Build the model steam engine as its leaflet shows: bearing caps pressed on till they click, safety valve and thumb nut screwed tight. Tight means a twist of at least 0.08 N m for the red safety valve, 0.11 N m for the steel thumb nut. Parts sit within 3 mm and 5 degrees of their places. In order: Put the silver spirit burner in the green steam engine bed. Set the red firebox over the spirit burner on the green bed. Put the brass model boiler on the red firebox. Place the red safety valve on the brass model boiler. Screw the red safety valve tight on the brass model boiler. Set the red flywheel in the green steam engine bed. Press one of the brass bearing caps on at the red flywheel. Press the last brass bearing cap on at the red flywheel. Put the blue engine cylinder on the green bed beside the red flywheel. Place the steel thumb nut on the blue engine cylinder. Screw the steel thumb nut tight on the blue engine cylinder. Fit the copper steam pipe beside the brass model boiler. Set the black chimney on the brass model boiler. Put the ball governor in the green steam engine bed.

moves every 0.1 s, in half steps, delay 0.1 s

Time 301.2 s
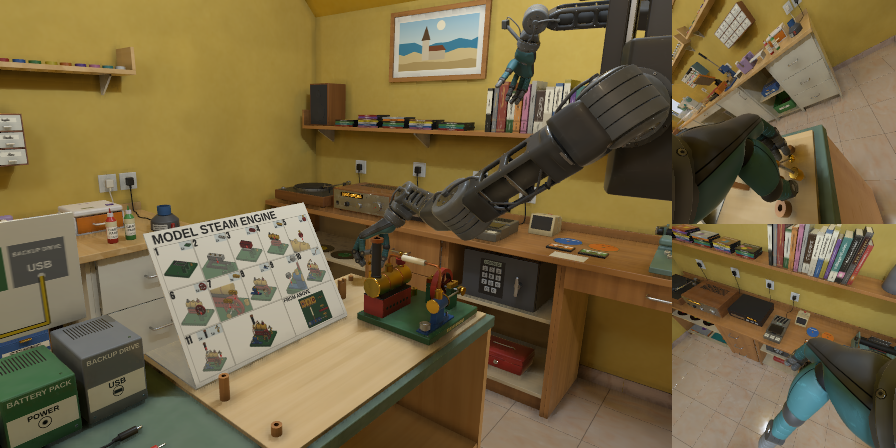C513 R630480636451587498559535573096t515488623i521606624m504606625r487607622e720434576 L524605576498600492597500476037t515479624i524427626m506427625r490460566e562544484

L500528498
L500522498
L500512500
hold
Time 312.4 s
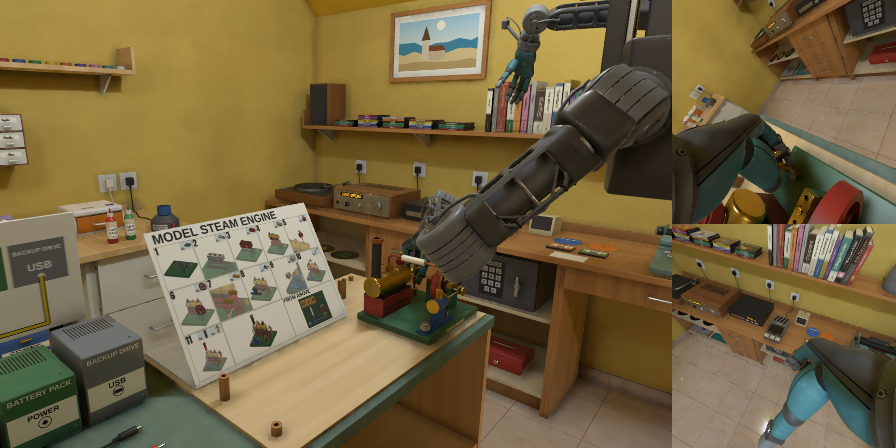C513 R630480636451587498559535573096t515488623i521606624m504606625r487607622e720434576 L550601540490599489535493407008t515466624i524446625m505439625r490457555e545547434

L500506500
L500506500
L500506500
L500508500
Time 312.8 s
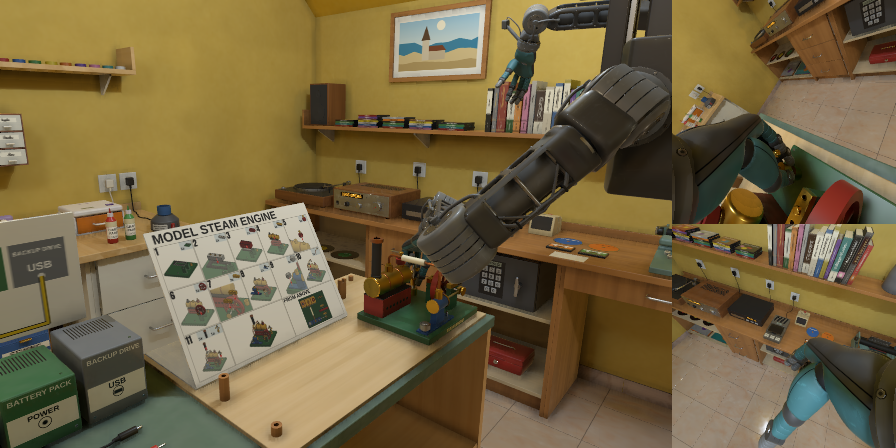C513 R630480636451587498559535573096t515488623i521606624m504606625r487607622e720434576 L550603540490599489535493407008t515466624i524446625m505439625r490457555e545548434

L500508500
L500508500
L500506500
L500506500
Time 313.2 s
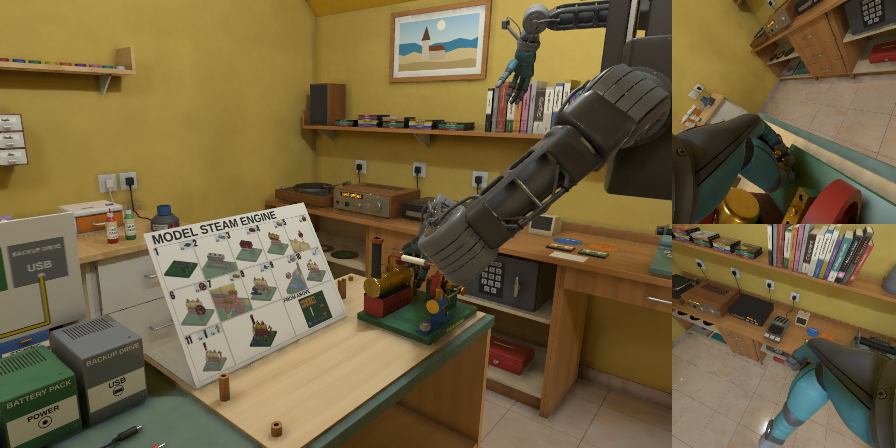C513 R630480636451587498559535573096t515488623i521606624m504606625r487607622e720434576 L550604540490599489535493407008t515466624i524446625m505439625r490457555e546548434

hold
L500502500
hold
hold
L500500500t499490497
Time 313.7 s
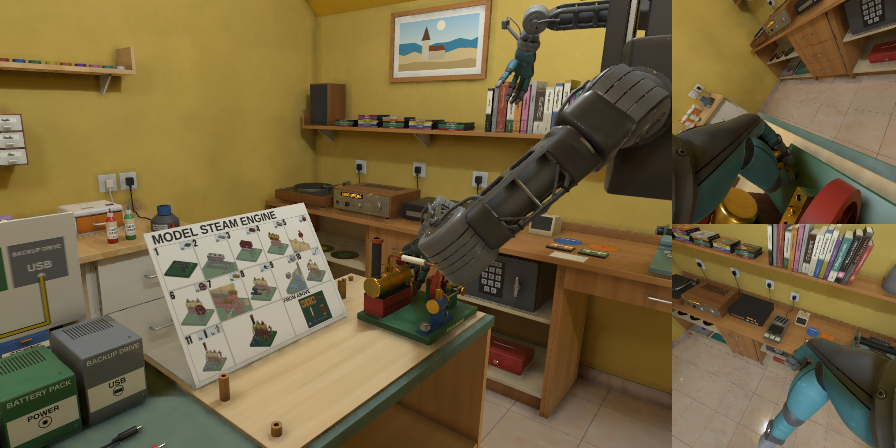C513 R630480636451587498559535573096t515488623i521606624m504606625r487607622e720434576 L550605540490599489535493407008t515466624i524446625m505439625r490457555e546548434

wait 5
Lt499494498m500505498
Lt500499500m500501500
Lt500502500i500498500m500498500
Lt500504500i500496500m500496500
Lt500508500i500488500m500492500r500501502
Lt500511500i500483500m500488500r500501505
Lt500508500i500487500m501494500r500502507
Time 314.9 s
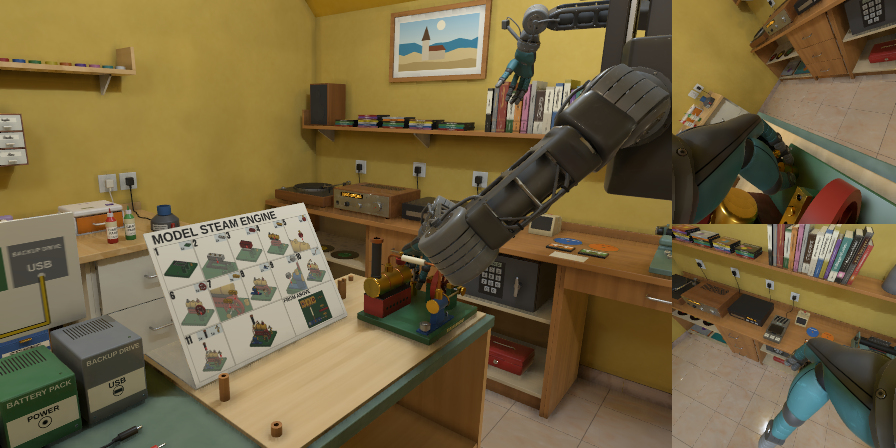C513 R630480636451587498559535573096t515488623i521606624m504606625r487607622e720434576 L550605540490599489535493407020t515472625i524439625m505433625r490458556e546548434

Lt500504500r500502506
Lr500501505
Lr500500504
hold
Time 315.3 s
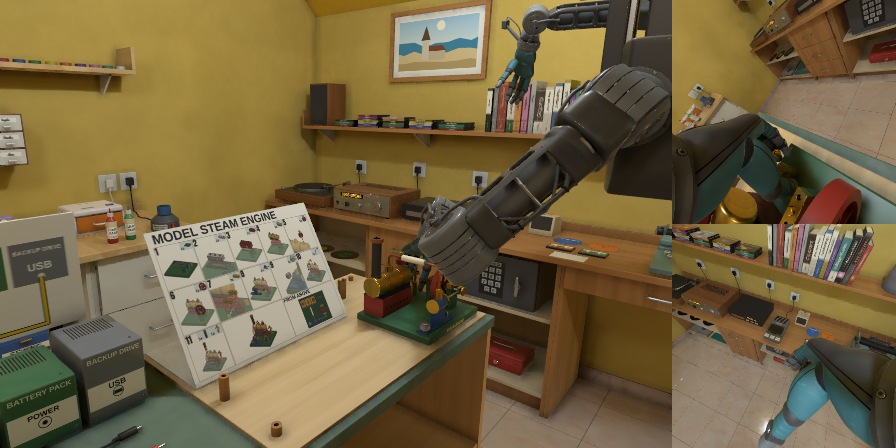C513 R630480636451587498559535573096t515488623i521606624m504606625r487607622e720434576 L550605540490599489535493407034t515478625i524429625m506429625r490460564e546548434

hold
hold
hold
L498492500
L492470498
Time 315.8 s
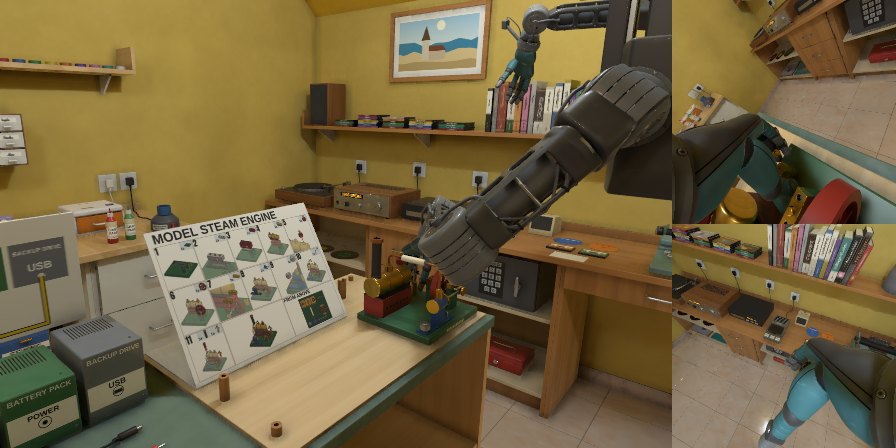C513 R630480636451587498559535573096t515488623i521606624m504606625r487607622e720434576 L550605540490599489535493407034t515478625i524429625m506429625r490459566e546548433

L488446499
L490424500
L498412498
L508404493
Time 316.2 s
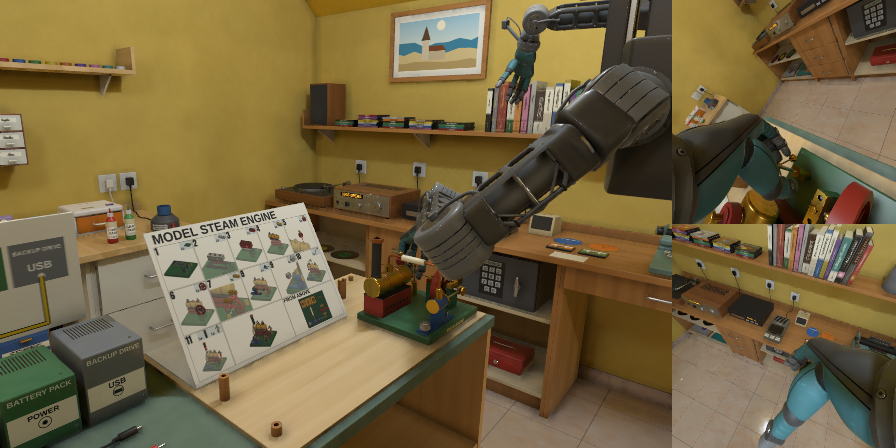C513 R630480636451587498559535573096t515488623i521606624m504606625r487607622e720434576 L549592540490599489535494407034t515478625i524429625m506429625r490459566e542544433

L518408483
L535418471e484476490
L548430457
L555434452
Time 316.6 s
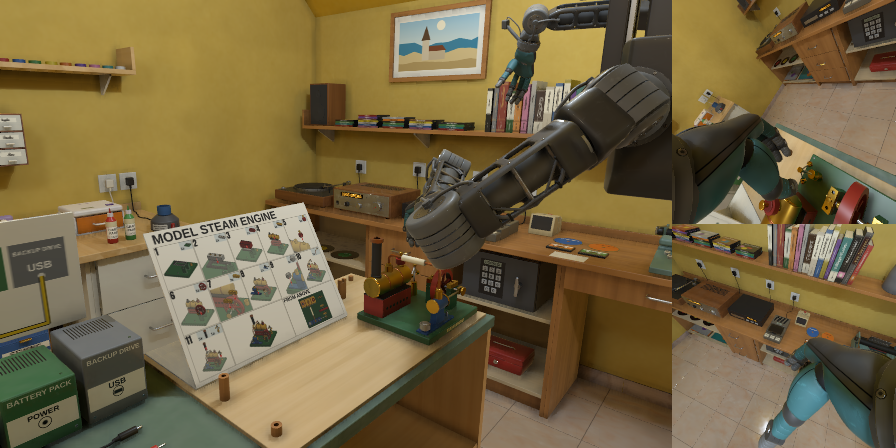C513 R630480636451587498559535573096t515488623i521606624m504606625r487607622e720434576 L554574535489599489535494406034t515478625i524429625m506429625r490459566e539540432

L557436453
L557438453
L552442456
L545448462
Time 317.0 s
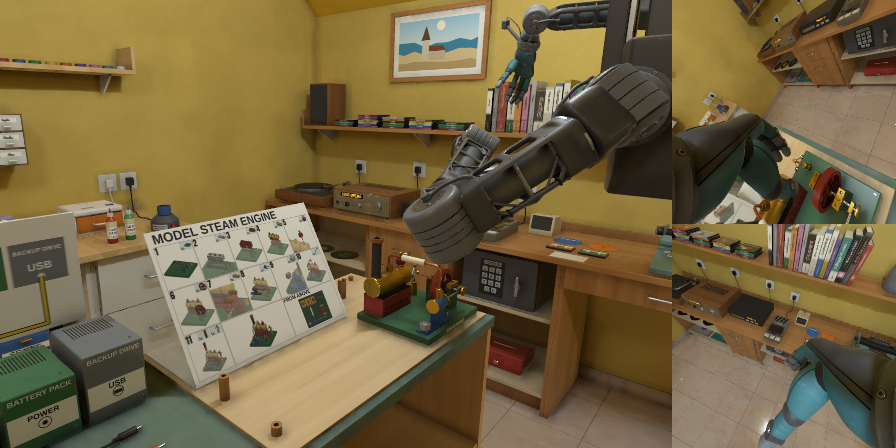C513 R630480636451587498559535573096t515488623i521606624m504606625r487607622e720434576 L565560525489599489535494406034t515478625i524429625m506429625r490459566e538538430

L532462472
L517482485
hold
hold
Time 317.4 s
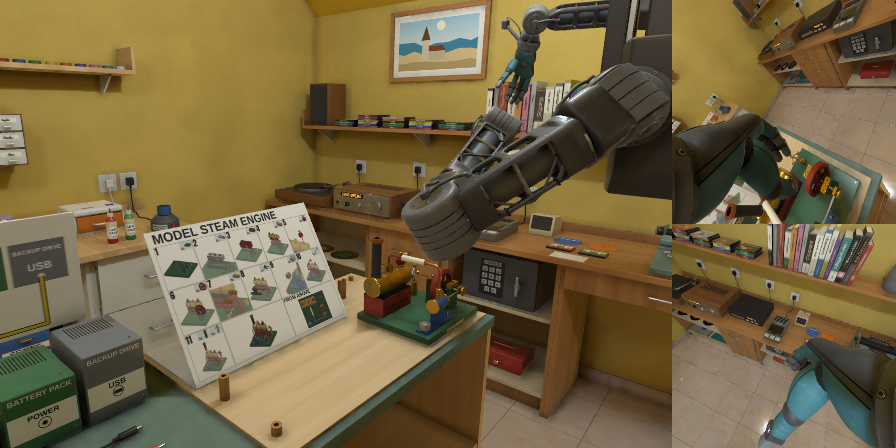C513 R630480636451587498559535573096t515488623i521606624m504606625r487607622e720434576 L571554520489599489535494406034t515478625i524429625m506429625r490459566e538538431

hold
L487518512502498498500t500498499
L473540523t501493499i500502500m500502500r500500499
L462560533504498499500t500496500i500504500m500504500r500501500
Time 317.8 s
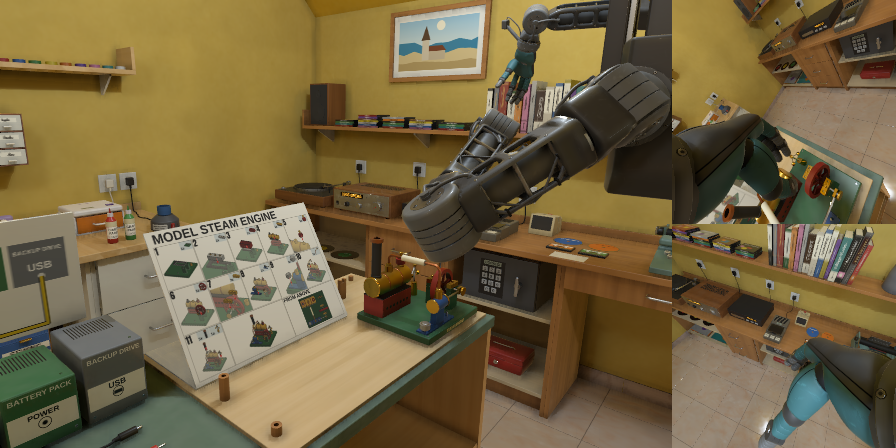C513 R630480636451587498559535573096t515488623i521606624m504606625r487607622e720434576 L568558522490599490536494407031t515476624i524429625m506429625r490459566e538538430

L455572540504498499500t500497500i500501500m500501500
L450578543506498499500t500500501i500502500m500502500e507510487
L448580544507498497500t500497500i500502500
L448580542507496497500t500501500i500499500m500499500
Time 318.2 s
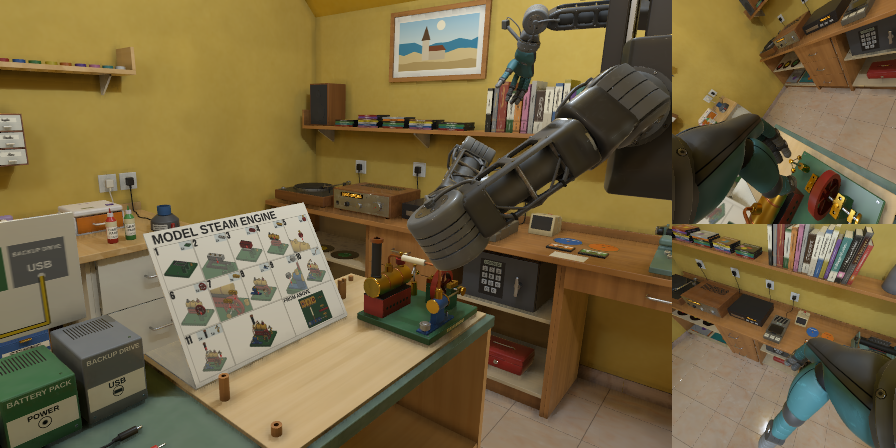C513 R630480636451587498559535573096t515488623i521606624m504606625r487607622e720434576 L559573531492599493537496407025t515473625i524432625m506432625r490460566e540541428

L452578543506496499500t500501500i500501500m500501500
L460574535506498499500
L472568525
L485554513
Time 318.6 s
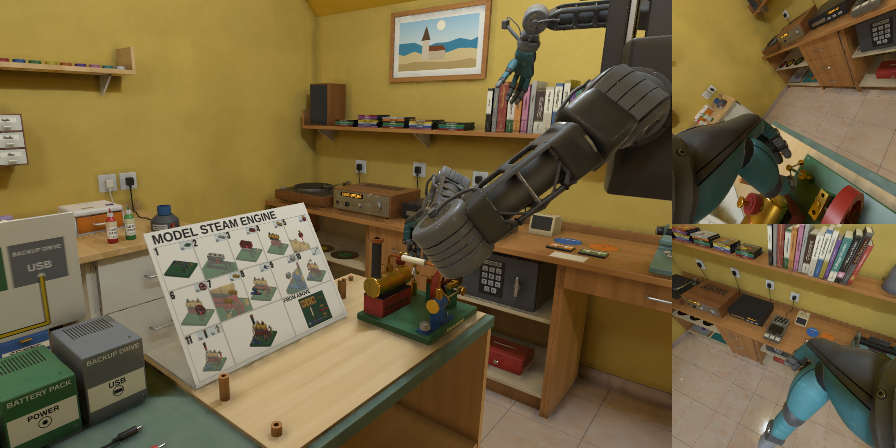C513 R630480636451587498559535573096t515488623i521606624m504606625r487607622e720434576 L550589539493600496539499408025t515473624i524433625m506433625r490460566e543545429

L495538505
L498518502
hold
hold
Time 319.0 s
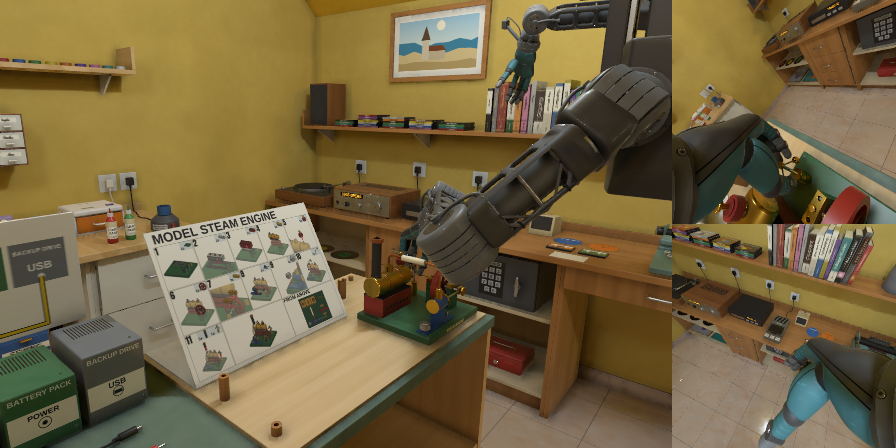C513 R630480636451587498559535573096t515488623i521606624m504606625r487607622e720434576 L550594540493600496539499408025t515473624i524433625m506433625r490460566e544546429

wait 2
L500516500
L498530500502498500500
L498538498
L498538500500500500500
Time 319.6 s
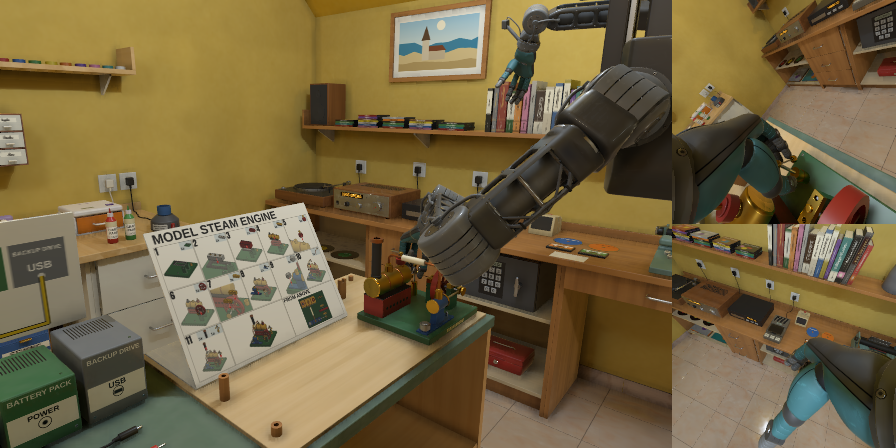C513 R630480636451587498559535573096t515488623i521606624m504606625r487607622e720434576 L549598540493600497540500408025t515473624i524433625m506433625r490460566e546548429

L500534500
L500526500
L500514500e498498500
hold
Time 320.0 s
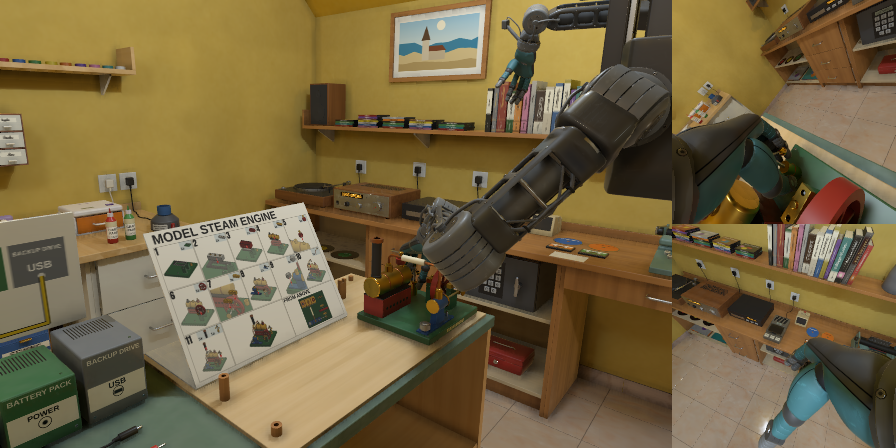C513 R630480636451587498559535573096t515488623i521606624m504606625r487607622e720434576 L549605540493600497539500408025t515473624i524433625m506433625r490460566e547549429

hold
hold
Lt500495500i500504500m500504500
hold
Lt500495500i500505500m500504500
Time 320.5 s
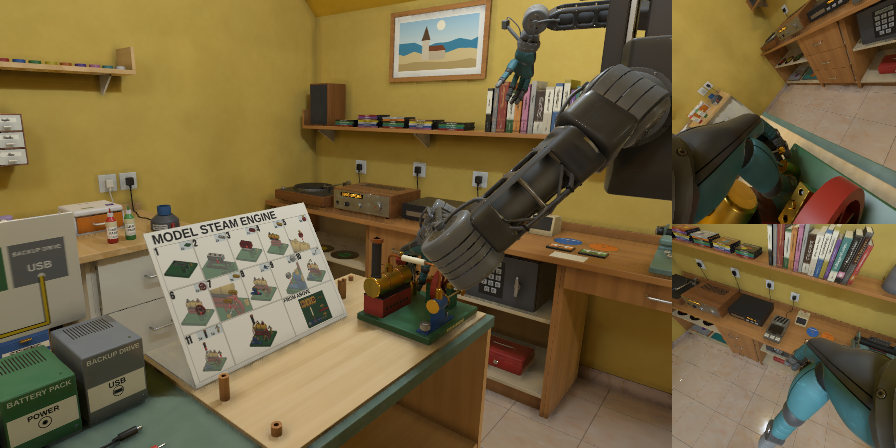C513 R630480636451587498559535573096t515488623i521606624m504606625r487607622e720434576 L549605540493600497539500408021t515471625i524435625m506435625r490460566e546549429

Lt500495500i500505500m500504500
Lt500496500i500505500m500504500
Lt500495500i500505500m500504500
Lt500498499i500501500m500501500
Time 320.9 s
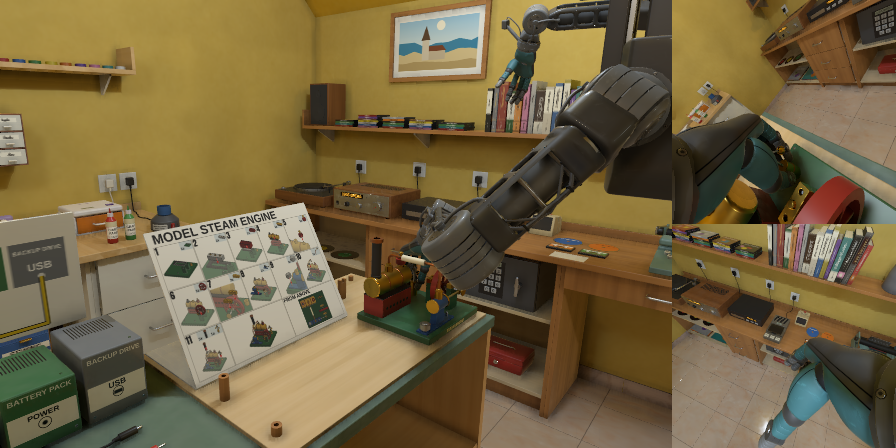C513 R630480636451587498559535573096t515488623i521606624m504606625r487607622e720434576 L549605540493600497539500408013t515467625i524440626m506439625r490460566e546549429

Lt500493498i499502499m500502499r500499499
Lt501488496i499505498m500504498r500500497
Lt501486495i499506497m500505497
Lt501488496i499506498r500500497
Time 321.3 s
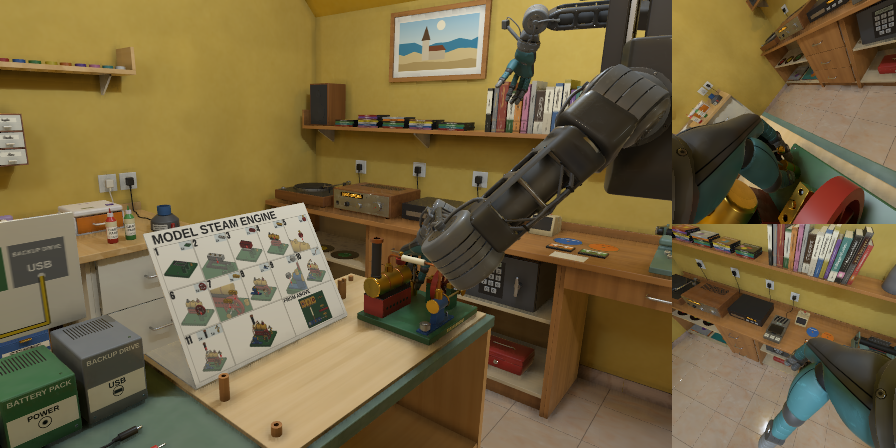C513 R630480636451587498559535573096t515488623i521606624m504606625r487607622e720434576 L549605540493600497539500408010t515465624i524441625m506439625r490460564e546549429

Lt501488496i498507498m499506497r500500497
L500500500500496500500r500500497
L500500500500494500500r500500497
L500500500500492500500
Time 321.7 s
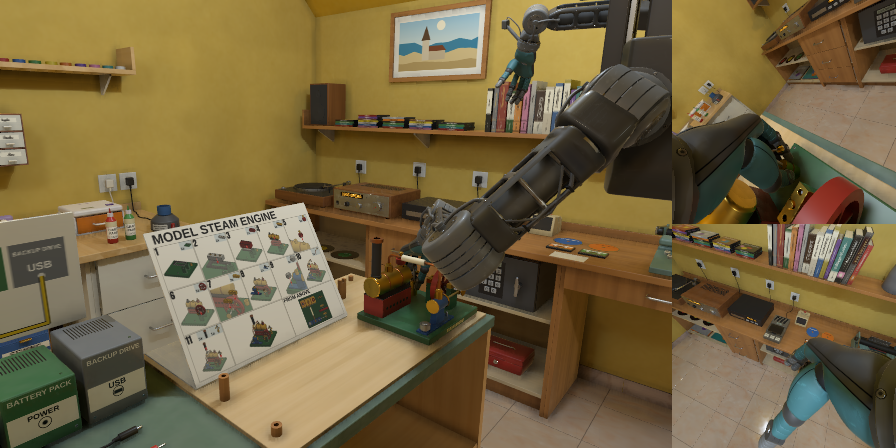C513 R630480636451587498559535573096t515488623i521606624m504606625r487607622e720434576 L549605540493600497542500409010t515465624i524441625m505439625r490460560e547549429

L498500500500494500500r500499497
hold
hold
Lr500499499
Lt501490497i499506498m501505498r500499499
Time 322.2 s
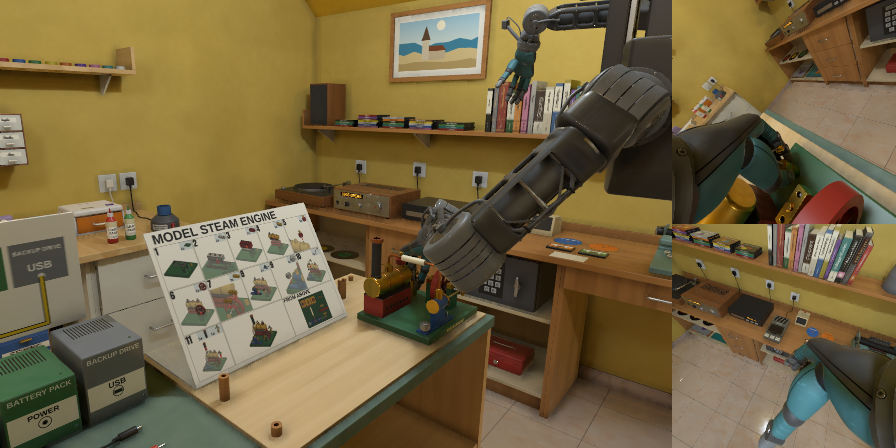C513 R630480636451587498559535573096t515488623i521606624m504606625r487607622e720434576 L549605540494600497544500410010t515465624i524441625m505440625r490459557e547550429

Lt500492498i499505498m501504499
Lr500499499
L500500500t500494498i499504499m500503499
Lt500497499i500501500m500501499
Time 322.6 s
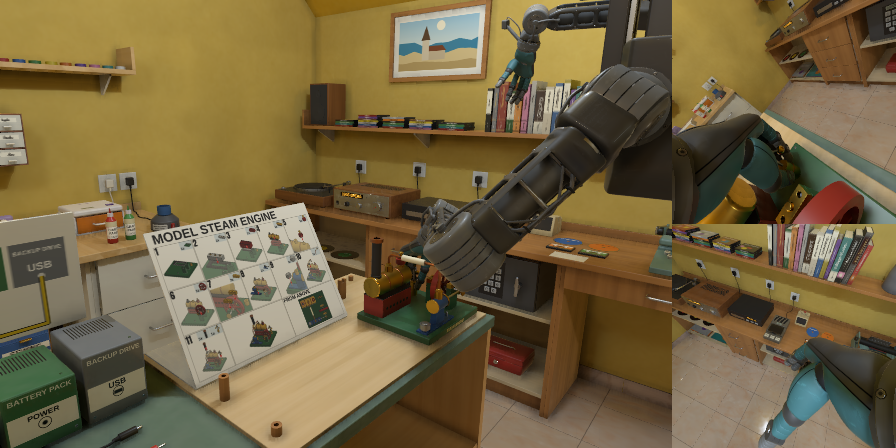C513 R630480636451587498559535573096t515488623i521606624m504606625r487607622e720434576 L549605540493600497544500410011t515466624i524441625m506439625r490457556e547550429

Lt500501500i500499500m500499500r500501501
Lt500503500i500497500m500497500
Lt500505500i500495500m500495500
Lt500511500i500488500m500489500r500501504
Lt500509500i500491500m500492500r500501505
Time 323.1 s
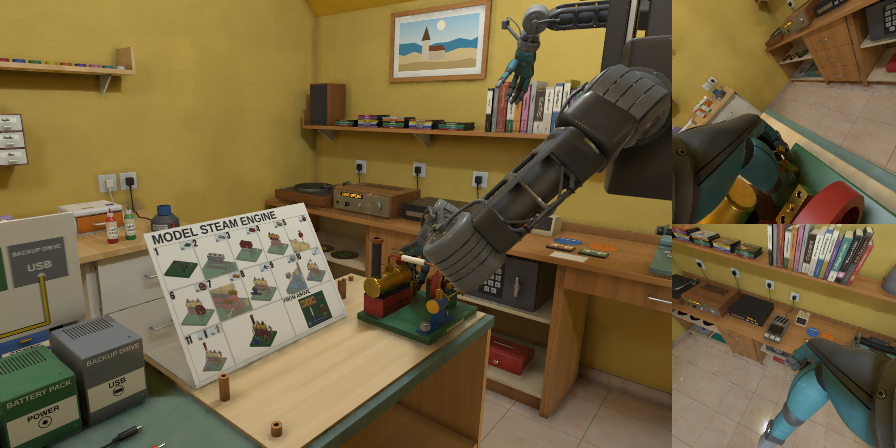C513 R630480636451587498559535573096t515488623i521606624m504606625r487607622e720434576 L549605540493600496544500410019t515470624i524436626m506435625r490458557e547550429

Lt500506500m500496500r500501506
Li500499500r500501505
Lr500500504
hold
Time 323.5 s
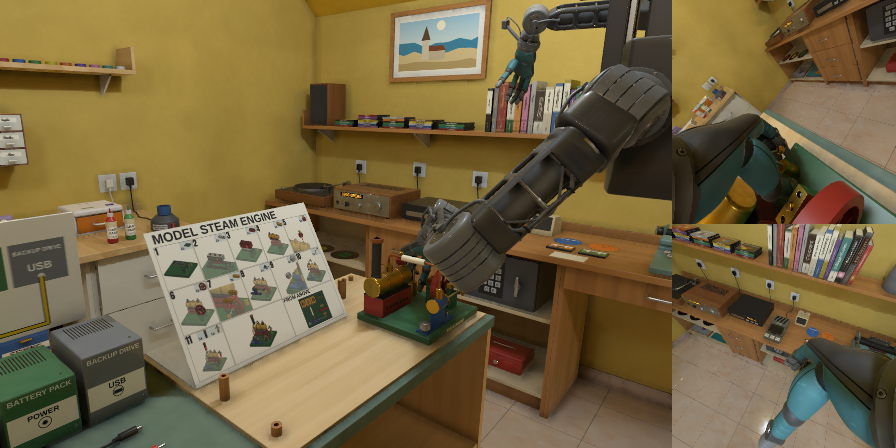C513 R630480636451587498559535573096t515488623i521606624m504606625r487607622e720434576 L549605540493600496544500410033t515477624i524429626m506429625r490460564e547550429

hold
Lr500500501
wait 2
L498474502
L495448503
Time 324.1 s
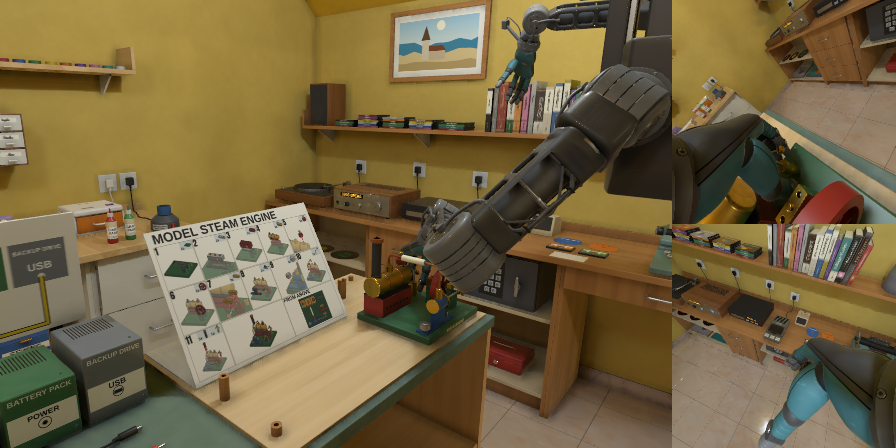C513 R630480636451587498559535573096t515488623i521606624m504606625r487607622e720434576 L549604540494600496544500410033t515478624i524429626m506429625r490460566e547549429

L495424505
L500412502
L500402500
L500400500e475470513
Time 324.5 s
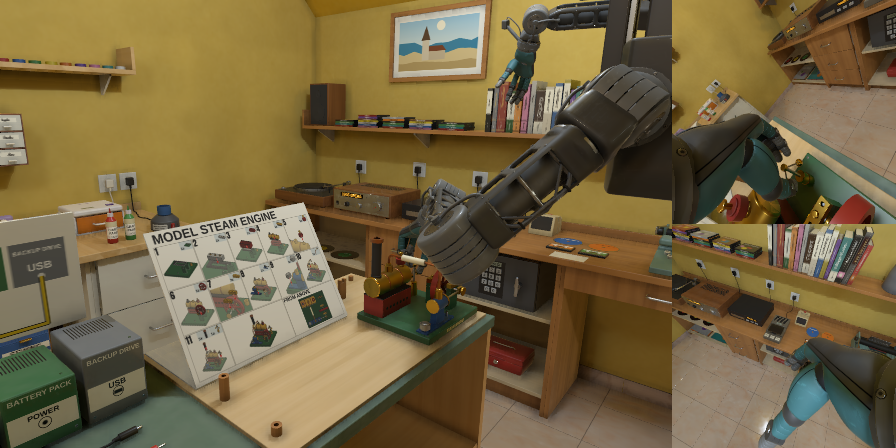C513 R630480636451587498559535573096t515488623i521606624m504606625r487607622e720434576 L549588540493600497544500410033t515478624i524429626m506429625r490460566e543545431

L500400500
L498400498
L496404489
L491412476
